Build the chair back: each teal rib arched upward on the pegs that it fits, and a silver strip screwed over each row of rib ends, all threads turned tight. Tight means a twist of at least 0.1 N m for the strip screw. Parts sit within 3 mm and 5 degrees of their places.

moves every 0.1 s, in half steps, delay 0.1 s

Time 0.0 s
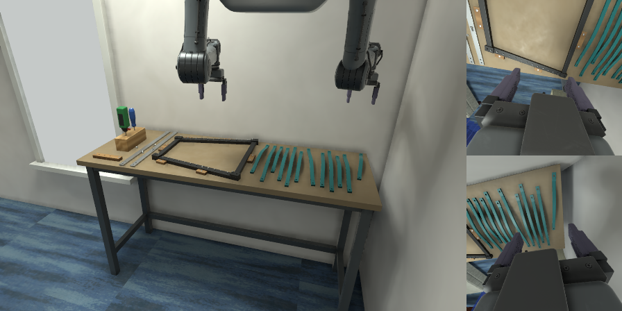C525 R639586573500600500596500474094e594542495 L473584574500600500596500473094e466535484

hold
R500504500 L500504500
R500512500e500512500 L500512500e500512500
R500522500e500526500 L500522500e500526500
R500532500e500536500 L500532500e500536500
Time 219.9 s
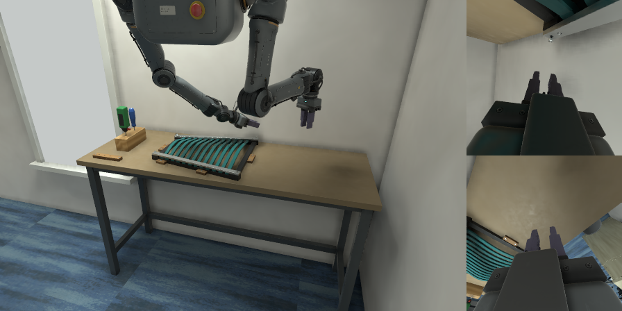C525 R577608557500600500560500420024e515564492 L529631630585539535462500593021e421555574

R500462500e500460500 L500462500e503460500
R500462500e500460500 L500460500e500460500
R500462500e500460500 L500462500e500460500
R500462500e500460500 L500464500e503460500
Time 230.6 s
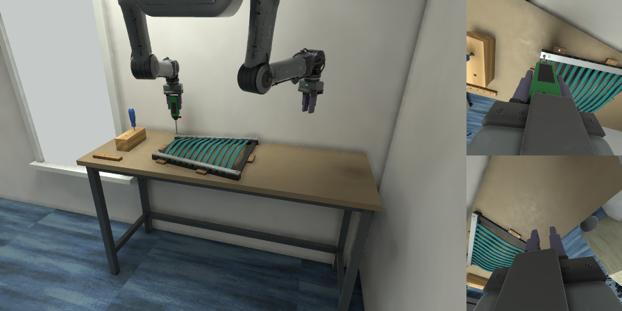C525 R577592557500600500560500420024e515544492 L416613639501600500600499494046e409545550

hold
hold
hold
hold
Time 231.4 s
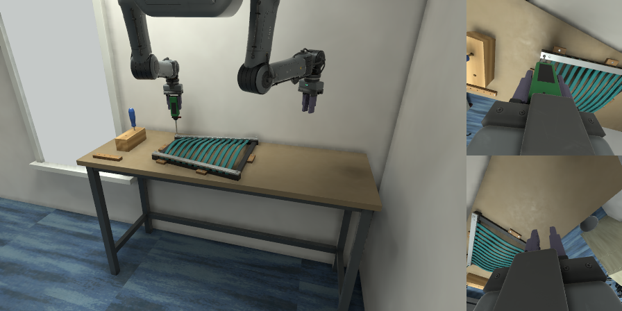C525 R577592557500600500560500420024e515544492 L416613639501600500600499494046e409545550

hold
hold
hold
hold
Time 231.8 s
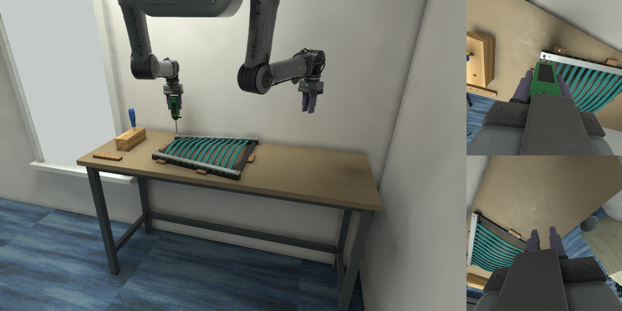C525 R577592557500600500560500420024e515544492 L416614639500600500600500494046e409545550

L500510497
hold
L499510496
hold
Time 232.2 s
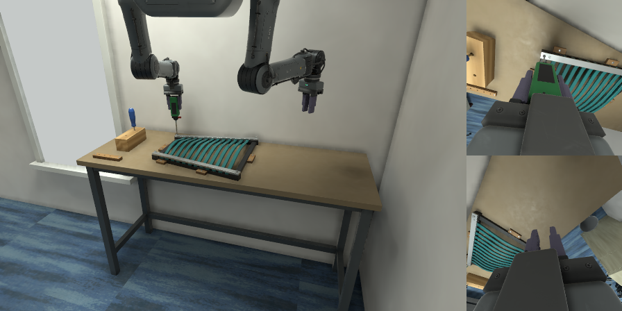C525 R577592557500600500560500420024e515544492 L416614639500600500600500494046e409545550

L500512497
hold
hold
L499512496
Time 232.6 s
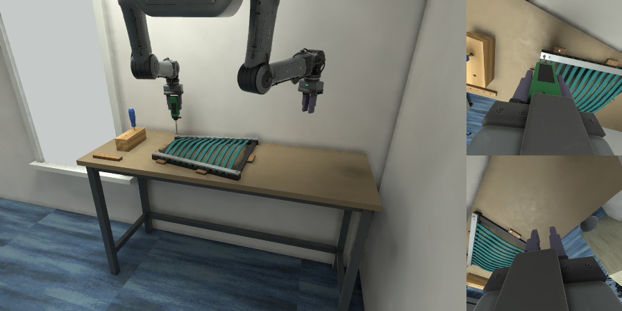C525 R577592558500600500560500420024e515544492 L416614639500600499600500494046e409545550

hold
hold
hold
L499512496
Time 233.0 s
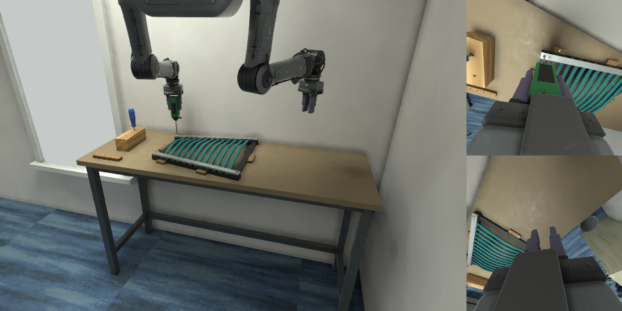C525 R577592557500600500560500420024e515544492 L416614639500600500600500494046e409545550

hold
hold
L499512496
L499512496
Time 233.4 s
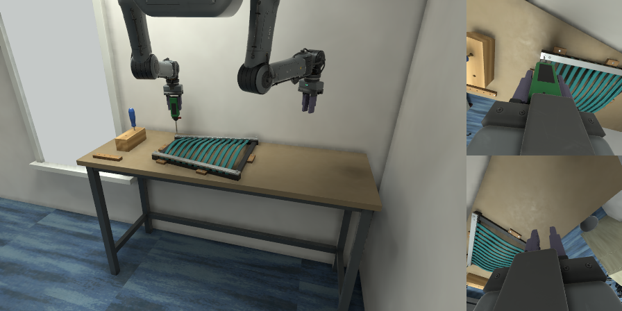C525 R577592557500600500560500420024e515544492 L416614639500600500600500494046e409545550

hold
hold
L499514496
hold
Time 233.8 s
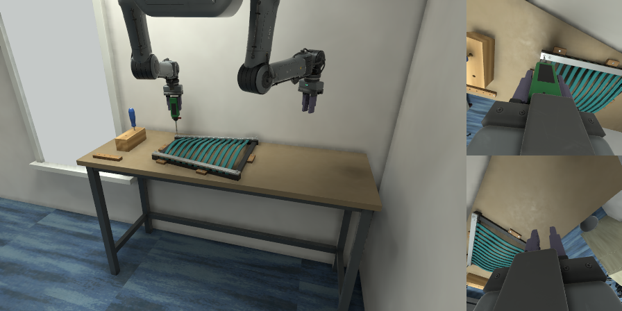C525 R577592557500600500560500420024e515544492 L416615639501600500600499495046e409545550

hold
hold
hold
hold
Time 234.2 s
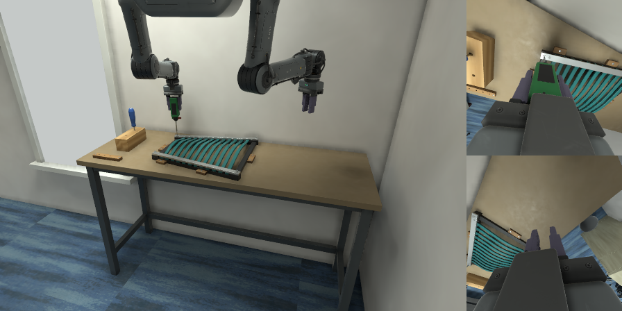C525 R577592558500600500560500420024e515544492 L416615639500600500600500495046e409544550

hold
hold
hold
L499510496
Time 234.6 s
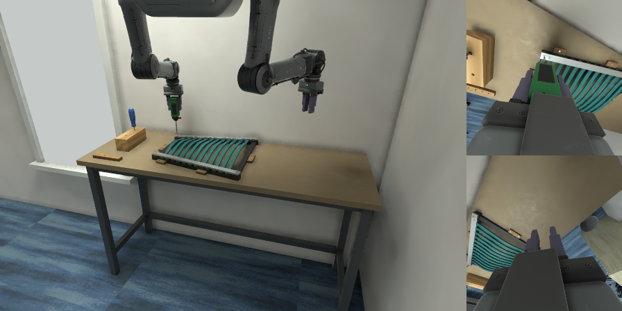C525 R577592558500600500560500420024e515544492 L416615639500600500600500497046e409545550

L500506494503504500500
L500500494503500500500
L500498497500496500500
L500496500500494500500
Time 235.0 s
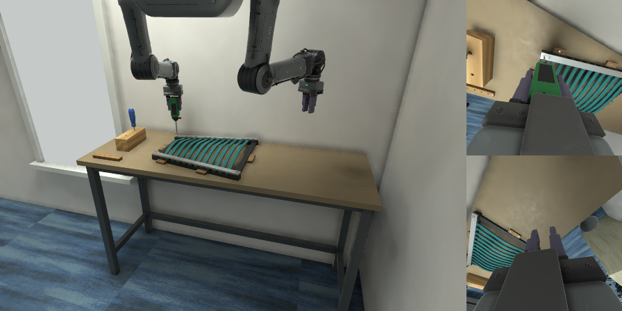C525 R577592557500600500560500420024e515544492 L416615639500600501600500497046e409545549

L500492500
L501486496
L510470484
L523460466499504501500
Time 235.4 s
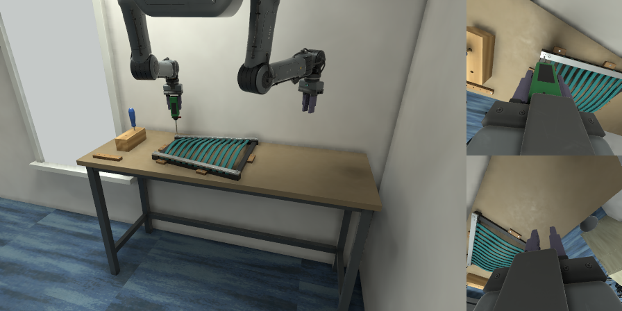C525 R577592557500600500560500420024e515544492 L416612638501600501600499500046e409545549

L537474441499508501500
L548492421500508500500
L555500411499510499500
L557498412499512499500
